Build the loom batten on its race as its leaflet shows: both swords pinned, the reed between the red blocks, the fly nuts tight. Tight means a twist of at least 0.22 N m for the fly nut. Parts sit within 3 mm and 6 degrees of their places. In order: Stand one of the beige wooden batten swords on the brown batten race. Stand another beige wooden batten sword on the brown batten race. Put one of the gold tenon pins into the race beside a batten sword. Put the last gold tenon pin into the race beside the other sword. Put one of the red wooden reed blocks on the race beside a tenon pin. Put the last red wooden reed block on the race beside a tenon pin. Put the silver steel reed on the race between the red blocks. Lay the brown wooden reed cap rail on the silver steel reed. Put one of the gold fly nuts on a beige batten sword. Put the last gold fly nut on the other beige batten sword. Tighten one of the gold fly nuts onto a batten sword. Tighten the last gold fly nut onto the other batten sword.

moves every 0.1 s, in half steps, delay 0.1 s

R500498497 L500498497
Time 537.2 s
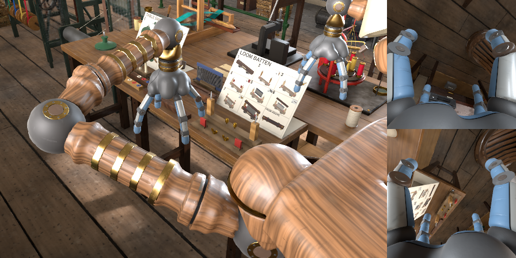C534 R616646546500600500410500456195t500390679i609500679m500609679r391500679e708592498 L481651487500600500590500544195t500610679i610500679m500390679r390500679e431596397

R500494497 L500496497
R500488497e494490505 L500488497e501492506
R500476497e495478506 L501478496e501480506
R501466496e495468506 L501466496e501470506
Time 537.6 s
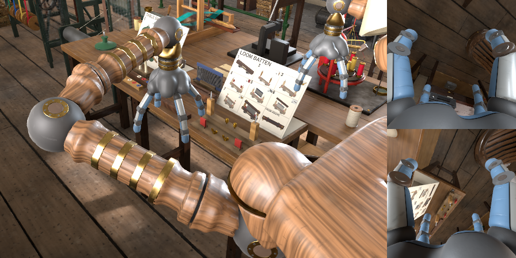C534 R616645547500600500410500456195t500390679i609500679m500609679r391500679e707591498 L480649488500600500590500544195t500610679i610500679m500390679r390500679e431595397

R501458496e494462505 L501458496e501464506
R500448497e494458505 L500450497e502458507
R500444497e494456505 L500446497e502454507
R500448497e494456505 L500448497e502456507
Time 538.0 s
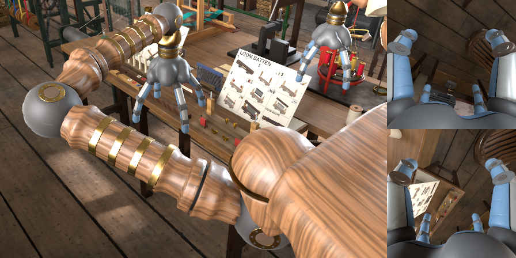C534 R616633547500600500410500456195t500390679i609500679m500609679r391500679e707580498 L481638487500600500590500544195t500610679i610500679m500390679r390500679e431584397

R500454497e494458505 L500454497e501460506
R500456497e494460505 L500458497e501460506
R500460497e495462506 L500460497e501462506
R500458497e495462506 L500458497e501462506
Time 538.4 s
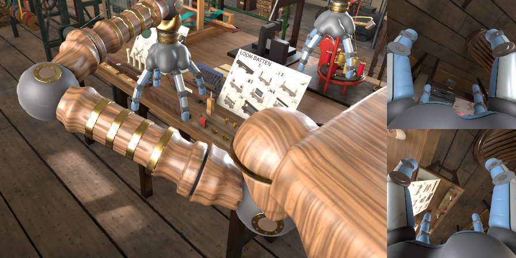C534 R616624547500600500410500456195t500390679i609500679m500609679r391500679e707570498 L481628487500600500590500544195t500610679i610500679m500390679r390500679e431574397

R500456497e494460505 L500456497e501460506
R499456494e494460505 L500456497e501460506
R499460494e494460505 L501460496e501462506
R500458497e494462505 L501460496e501464506
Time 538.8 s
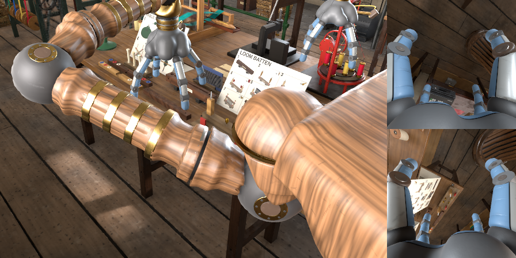C534 R616616546500600500410500456195t500390679i609500679m500609679r391500679e707564498 L481620487500600500590500544195t500610679i610500679m500390679r390500679e431567397

R500460497e495464506 L500462497e501466506
R500458497e495462506 L500458497e501464506
R500456497e494460505 L500458497e501460506
R500456497e494462505 L500458497e501462506
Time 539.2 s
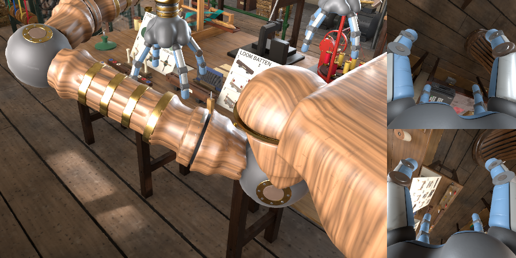C534 R616607547500600500410500456195t500390679i609500679m500609679r391500679e707555498 L481612487500600500590500544195t500610679i610500679m500390679r390500679e431559397

R501460496e495464506 L500460497e501464506
R501460496e495462506 L501458496e501464506
R500462497e495462506 L501462496e501464506
R500468497e495466506 L500470497e499466504
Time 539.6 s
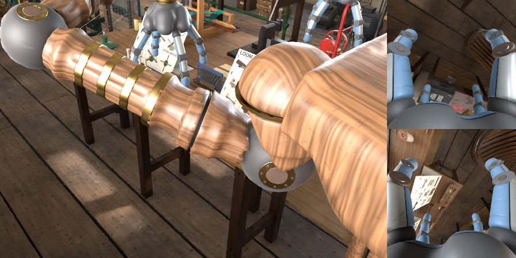C534 R616598547500600500410500456195t500390679i609500679m500609679r391500679e707546498 L481603487500600500590500544195t500610679i610500679m500390679r390500679e431550397

R500478497e495476506 L500480497e498478506
L500490497e499492504
hold
hold
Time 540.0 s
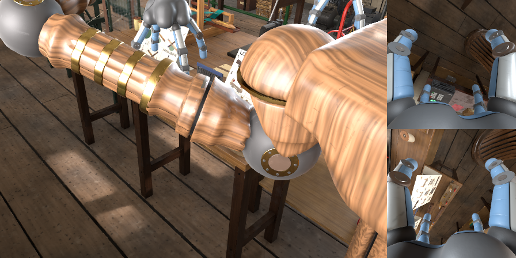C534 R616595547500600500410500456195t500390679i609500679m500609679r391500679e708541498 L481600487500600500590500544195t500610679i610500679m500390679r390500679e431545397

hold
hold
R492516484500506500500t500502500i498500500m500498500r502500500 L487518488500502500500t500498500i498500500m500502500r502500500
R482540474500514500500t500508500i492500500m500493500r508500500 L469544477500506500500t500492500i492500500m500508500r508500500
R472566464500522500500t500512500i488500500m500488500r512500500e493516512 L449570468500508500500t500488500i488500500m500512500r512500500
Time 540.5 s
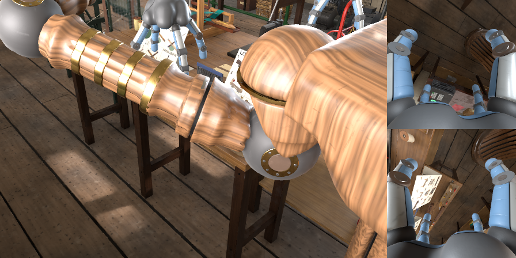C534 R616597546500600500409500458195t500391679i609500679m500609679r391500679e708541498 L480601487500600500590500543195t500609679i609500679m500391679r391500679e430545396

R462582454500526500500t500510500i489500500m500489500r511500500e491518516 L438588459500510500500t500490500i489500500m500511500r511500500
R459594448500530500500t500507500i489500500m500489500r511500500e487524521 L430600456500510500500t500492500i489500500m500511500r511500500
R459600445500532500500t500505500i489500500m500489500r511500500e481528526 L430604453500512500500t500495500i489500500m500511500r511500500
R459602445502532501500t500505500i489500500m500489500r511500500e476534529 L430604453502512501500t500495500i489500500m500511500r511500500
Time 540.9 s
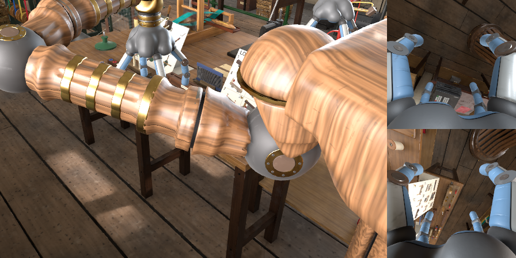C534 R608614537500600500403500476171t500404679i594500679m500595679r406500679e706545501 L467620479500600499593500537170t500596679i595500679m500405679r405500679e424558385

R459602445502532501500t500506500i489500500m500489500r511500500e469540535 L432604455502512501500t500494500i489500500m500511500r511500500
R460602446500534500500t500508500i489500500m500489500r511500500e466538537 L430602456500512500500t500492500i489500500m500511500r511500500
R459604448499534502500t500508500i489500500m500489500r511500500e460540538 L430604456500512500500t500492500i489500500m500511500r511500500e490558446
R459604448499532502500t500509500i489500500m500489500r511500500e459552539 L430604456502512501500t500491500i488500500m500511500r512500500e498556446
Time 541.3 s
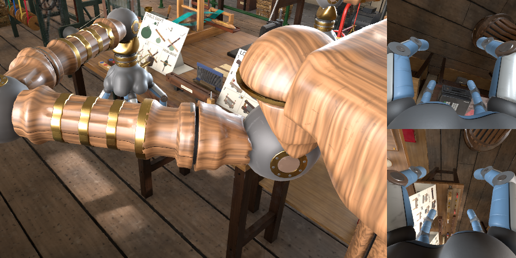C534 R598640524501600500400501505145t500414679i578500679m500579679r421500679e698554509 L450646469501600499596500527145t500586679i579500679m500421679r421500679e420575367

R460602446502532501500t500509500i489500500m500489500r511500500e453558540 L432602455502510501500t500491500i488500500m500512500r512500500e500556450
R460602446502534501500t500509500i488500500m500488500r512500500e449564539 L435598457502510501500t500491500i488500500m500512500r512500500e503554455
R462600447500534500500t500509500i488500500m500488500r512500500e446570537 L442590460500510503500t500491500i488500500m500512500r512500500e504546464
R464596451500530500500t500509500i488500500m500488500r512500500e443572533 L455570470500508503500t500491500i488500500m500512500r512500500
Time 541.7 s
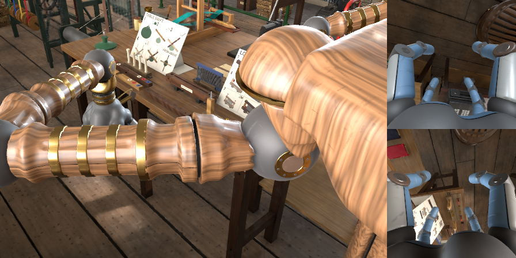C534 R590661514501600500404500526123t500424679i567500679m500567679r433500679e691563516 L437666461501600500598499519122t500576679i566500679m500434679r434500679e421584358

R468586456502526501500t500511500i487500500m500487500r513500500e451570526 L471546479500506500500t500489500i488500500m500512500r512500500
R476566465500522503500t500512500i487500500m500487500r513500500e463556517 L486520489t500488500i487500500m500513500r513500500
R486544475499516502500t500512500i487500500m500487500r513500500 L498502496t500488500i487500500m500513500r513500500
R497522488t500513500i487500500m500487500r513500500 L504498498500500503500t500487500i487500500m500513500r513500500
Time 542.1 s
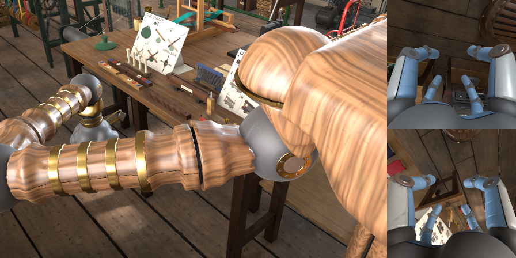C534 R582679505501600500411501546094t500438679i551500679m500551679r449500679e680577521 L429678456501600500599499515094t500562679i551500679m500448679r449500679e421590353

Rt500513499i487500499m500487499r512500499 Lt500487500i487500500m500513500r513500500
Rt500513499i493500499m500493499r506500499 Lt500487500i487500500m500513500r513500500
Rt500513500i495500500m500495500r505500500 Lt500487499i487500499m500513499r513500499
R501498498t500508500i499500500m500499500r501500500 Lt500487499i486500499m500514499r514500499
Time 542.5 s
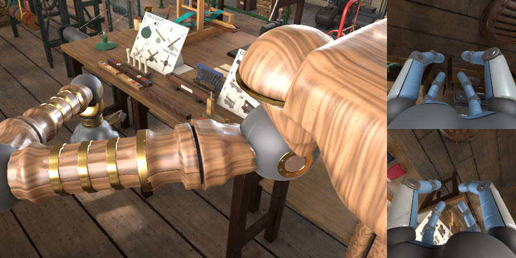C534 R581682503501600500412501548061t500456679i536500679m500537679r463500679e679580522 L429678456500600500599500515058t500543679i534500680m500466680r466500680e421590353

Rt500506497i487500495m500487495r513500495 Lt500488500i494500500m500506500r506500500
Rt500502500i499500500m500499500r501500500 L506496499t500489500i495500500m500505500r505500500
R504498498t500504499i495500498m500495498r505500498 L506494499t500489500i497500500m500503500r503500500
Rt500512495i486500493m500486493r514500493 Lt500494497i487500494m500513494r513500494
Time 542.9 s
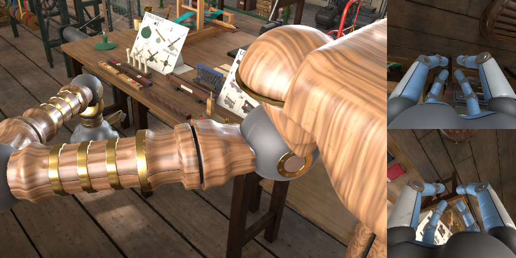C534 R581682503501600500412501548047t500464678i530500677m500531677r469500677e679580522 L429678456500600500599500515032t500528679i524500679m500476679r476500679e421590353

Rt500500501i504500502m500504502r496500502 Lt500499500i498500500m500502500r502500500
R503498500t500500501i501500501m500501501r500500501 Lt500498500i497500499m500503499r503500499
Rt500495504i511500505m500511505r489500505 Lt500488495i487500492m500514492r513500492
Rm500506502 Lt500498500i503500501m500497501r497500501 B501501499
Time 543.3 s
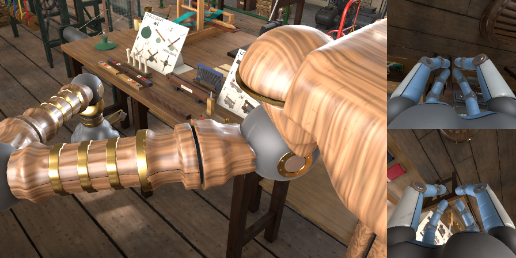C534 R581682503500600500412501548041t500468677i528500677m500529677r471500677e679580522 L429677456500600500599500515023t500524678i518500678m500481678r482500678e421590353

Rt500498501 Lt500502502 B502503498
B505507495
B508511492
Ri501500500 B511515489
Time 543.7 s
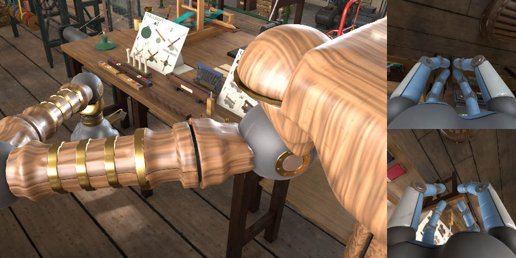C534 R581682504500600500413500549049t500465679i534500679m500534679r465500679e678580521 L428677458500600500599500514022t500521679i521500678m500479678r479500678e418590356

B513518487
B515522484
B518525482
B521528479
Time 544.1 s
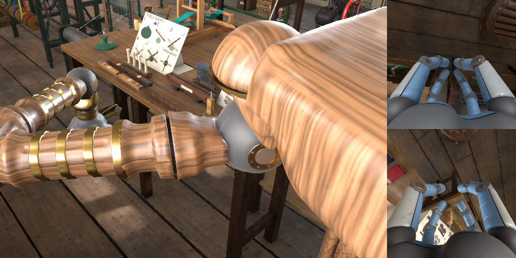C534 R576682506500600500415501553049t500465679i535500679m500534679r465500679e673580519 L421677467500600500600500509023t500522679i521500678m500479678r479500678e406590366

B523531477
B525534474
B528537472
B530540470
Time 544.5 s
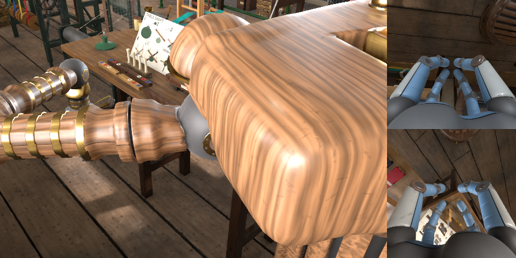C534 R570682510500600500419500558049t500465679i535500679m500534679r465500679e669580517 L413677481500600500600500503023t500522679i521500678m500479678r479500678e393590379

B532543469
B534545467
B536547465
B537549463
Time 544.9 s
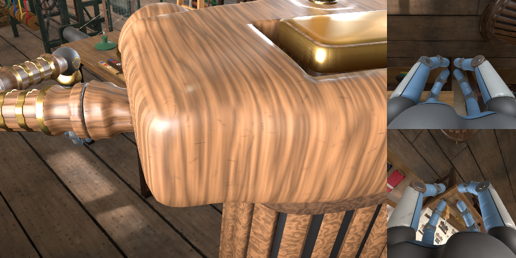C534 R559682518500600500425500567049t500465679i535500679m500534679r465500679e657580514 L400677505500600500600500492023t500522679i521500678m500479678r479500678e367590411

B539551461
B540553460
B542555459
B543556458
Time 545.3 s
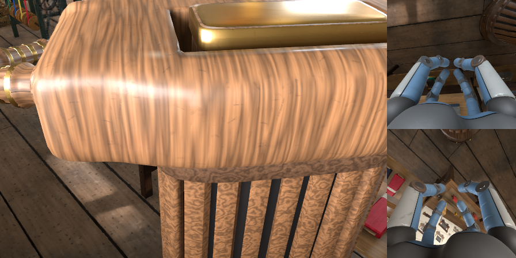C534 R550682526500600500433500574049t500465679i535500679m500534679r465500679e649580512 L391677530500600500598500482023t500522679i521500678m500479678r479500678e350590435

B544557457
B544558456
B545559455
B545559455
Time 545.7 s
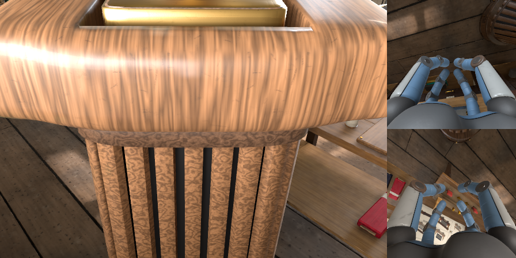C534 R539682539500600500444501583049t500465679i535500679m500534679r465500679e632580510 L382677567500600500595500468023t500522679i521500678m500479678r479500678e326590484

B546560455
B546560455
B546559455
B545559456
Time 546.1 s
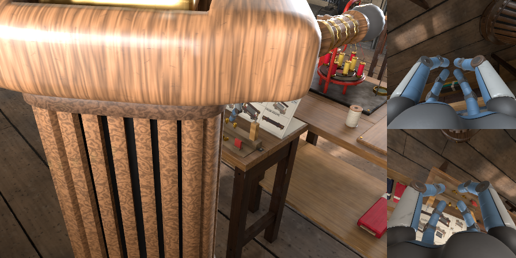C534 R530682552500600500456501590049t500465679i535500679m500534679r465500679e619580511 L379677602500600500589500455023t500522679i521500678m500479678r479500678e312590528

B545559456
B544558456
B544557457
B543556458
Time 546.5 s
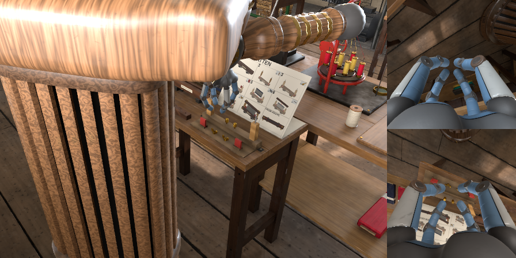C534 R525682565500600499467501594049t500465679i535500679m500534679r465500679e609580513 L380677632500600500583500445023t500522679i521500678m500479678r479500678e305590560

B542554459
L502498497 B540552460
B538551462
B537549463
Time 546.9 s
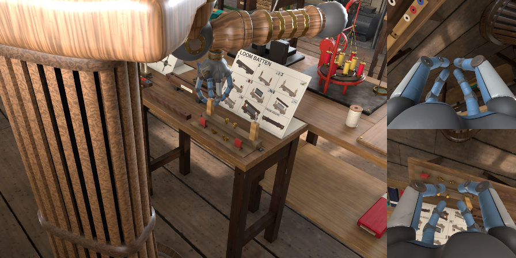C534 R520682579500600499479501598049t500465679i535500679m500534679r465500679e598580517 L385677663500600500576500435023t500522679i521500678m500479678r479500678e302590602

B535547465
B533544467
B531542469
B530540470
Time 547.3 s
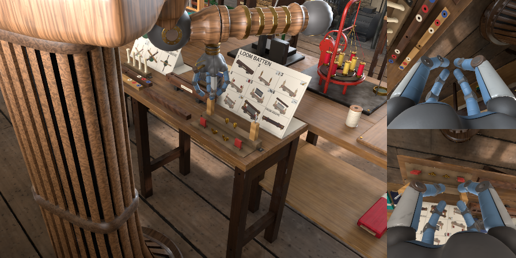C534 R518682591500600499490501599049t500465679i535500679m500534679r465500679e588580521 L392677690500600500568500427023t500522679i521500678m500479678r479500678e303590638

B528537472
B525533475
B522530478
B520527480
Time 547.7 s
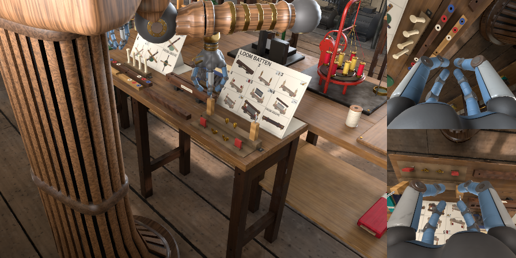C534 R517682601500600499498501600049t500465679i535500679m500534679r465500679e581580526 L400678710500600500562500421023t500522679i521500678m500479678r479500678e307590666

B518524482
B515521484
B512518487
B510514490
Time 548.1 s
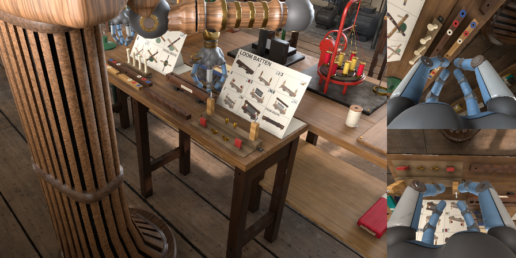C534 R517682608500600499505501600049t500465679i535500679m500534679r465500679e576580529 L407677724500600500557500418023t500522679i521500678m500479678r479500678e311590687

B507510493
B504506495
hold
hold
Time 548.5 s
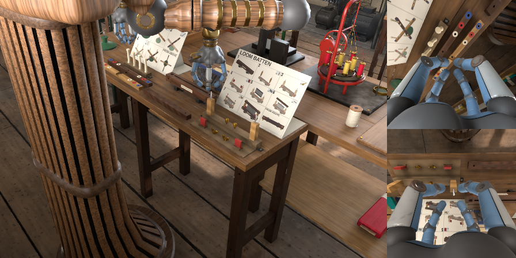C534 R516682611500600499506501600049t500465679i535500679m500534679r465500679e575580530 L409678728500600500555500417023t500522679i521500678m500479678r479500678e312590691

hold
hold
hold
R502506501500490500500t500502500i497500500m500498500r503500500
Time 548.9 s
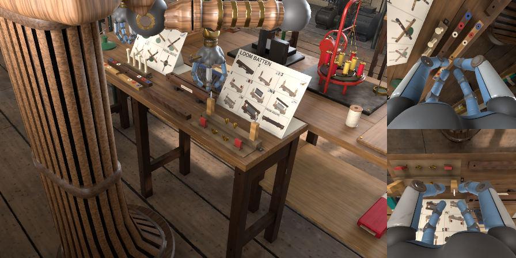C534 R517682610500600500507500600049t500465679i535500679m500534679r465500679e575580530 L409677728500600500555500417023t500522679i521500678m500479678r479500678e312590691

R503514502500480500500t500503499i495500498m500496498r505500498
R505522504500468500500t500510496i485500494m500485494r515500494
R507528508500458500500t500502499i496500499m500497499r504500499
R508534509502452501500t500506498i491500497m500492497r509500497e496504522
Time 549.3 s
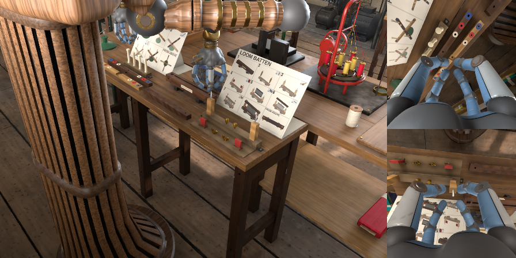C534 R517686612500600499488501599034t500472677i525500676m500526675r475500676e574581532 L409677728500600500555500417023t500522679i521500678m500479678r479500678e312590691

R510538510503450500500t500496502i507500503m500507503r493500503
R510544510501450498500m500506503
R507550510500452500500
R507560508502456501500
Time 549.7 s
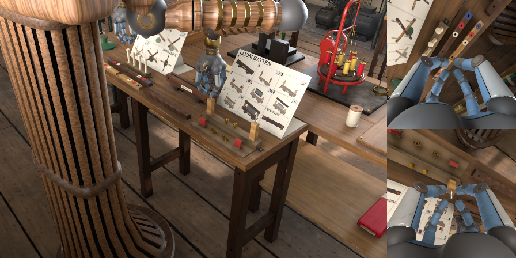C534 R519695615500600499452501588041t500469678i530500678m500530678r470500678e574584537 L409677728500600500555500417023t500522679i521500678m500479678r479500678e312590692

R505570504503464500500e493534522
R503572502503478500500e492536524
R502568501500490500500
R501552498
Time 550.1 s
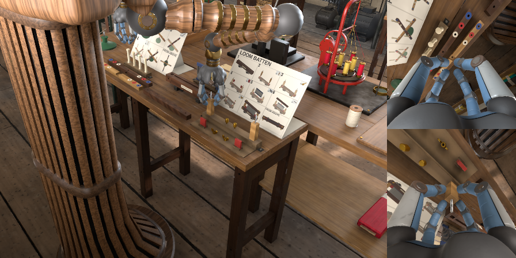C534 R520711616500600500433500575043t500468678i531500678m500531679r469500678e572592541 L409677728500600500555500417023t500522679i521500678m500479678r479500678e312590691

R500534497
R501518496
R498508496t500502500i498500500m500498500r502500500
R500502497t500507500i493500500m500492500r507500500
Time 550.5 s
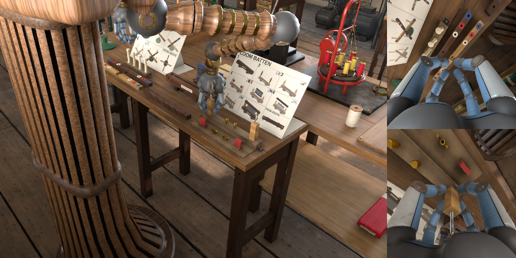C534 R520717616500600500433500574043t500468678i531500678m500531679r469500678e572595541 L409677728500600500555500417023t500522679i521500678m500479678r479500678e312590691

Rt500511500i489500500m500489500r511500500
Rt500511500i488500500m500488500r512500500
Rt500503499i496500498m500496498r504500498
Rt500510493i485500490m500483489r515500490
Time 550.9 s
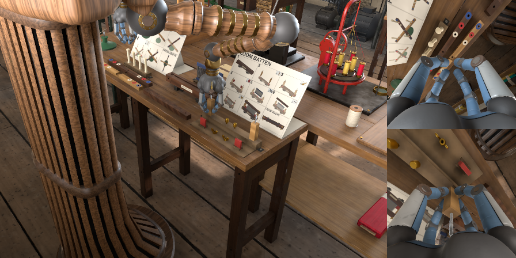C534 R520718616500600500433500574024t500478679i521500679m500522680r479500679e572596541 L409677728500600500555500417023t500522679i521500678m500479678r479500678e312590691

Rt500521486i472500480m500468477r529500479
Rt500527481i464500473m500461470r537500472
Ri466500475r535500474
Rm500462472
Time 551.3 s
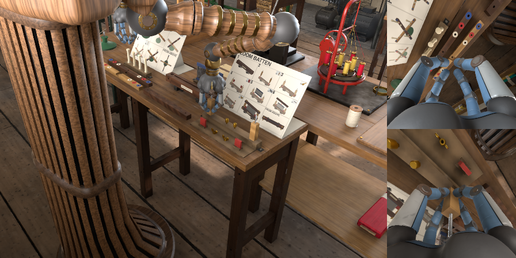C534 R520718616500600500433500574021t500480677i518500676m500520677r481500676e572596541 L409677728500600500555500417023t500522679i521500678m500479678r479500678e312590691

hold
hold
R500488497
R500474497
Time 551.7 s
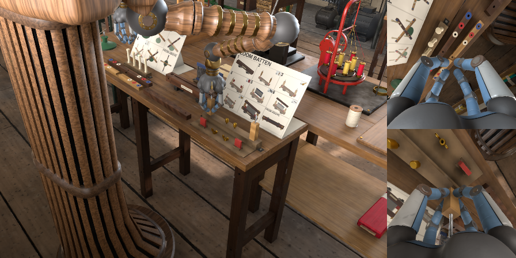C534 R520718616500600500433500574021t500480677i518500676m500520677r481500676e572596541 L409677728500600500555500417023t500522679i521500678m500479678r479500678e312590691

R501458496
R500444497
R501428498e506450495
R498424499e505448496
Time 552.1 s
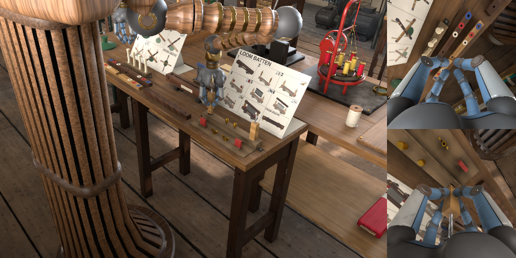C534 R520705616500600500433500574021t500480677i518500676m500520677r481500676e573587539 L409677728500600500555500417023t500522679i521500678m500479678r479500678e312590691

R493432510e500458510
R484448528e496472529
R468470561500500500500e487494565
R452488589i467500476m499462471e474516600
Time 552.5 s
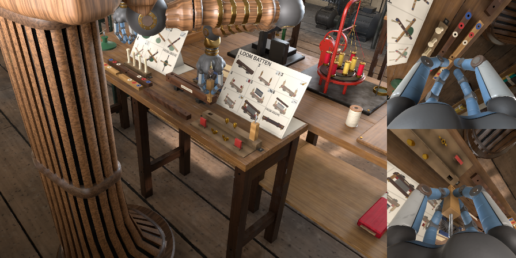C534 R518694621500600500433500574021t500480677i518500676m500520677r481500676e573581541 L409677728500600500555500417023t500522679i521500678m500479678r479500678e312589691

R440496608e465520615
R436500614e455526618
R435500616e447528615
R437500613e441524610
